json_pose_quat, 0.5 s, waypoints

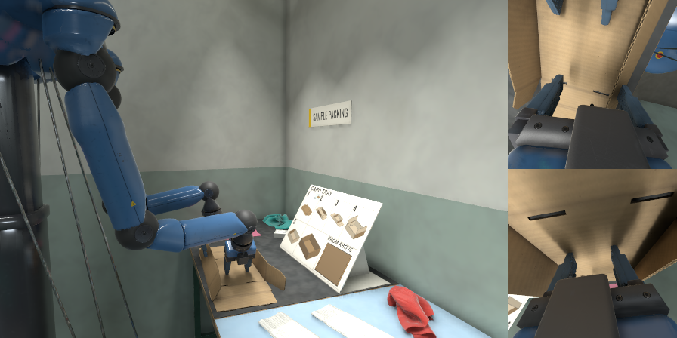R 479 12 20, 5 50 -86, -100 8 -1, 60. L 448 123 54, 15 -2 -99, -99 8 -15, 94. Base. Camera 155 -942 462, 38 92 -10, 93 -38 -1
{"right": {"position": [0.479, 0.012, 0.020], "rotation": [0.195, -0.654, 0.710, 0.175], "gripper": 0.060}, "left": {"position": [0.448, 0.123, 0.054], "rotation": [0.050, -0.675, 0.734, -0.057], "gripper": 0.094}, "base": [0.000, 0.000, 0.000]}

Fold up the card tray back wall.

{"right": {"position": [0.476, 0.012, 0.013], "rotation": [0.193, -0.655, 0.710, 0.173]}, "left": {"position": [0.417, 0.125, 0.067], "rotation": [0.055, -0.675, 0.733, -0.061]}}
